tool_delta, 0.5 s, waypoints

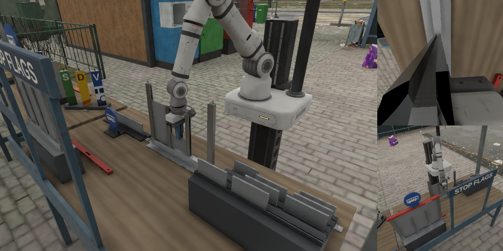R -55 555 922, 0 100 -1, -68 -1 -73, 5. Base. Camera 1415, -1 48 88, 100 3 0

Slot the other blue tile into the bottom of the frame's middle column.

R500500507500500500495 B500500500
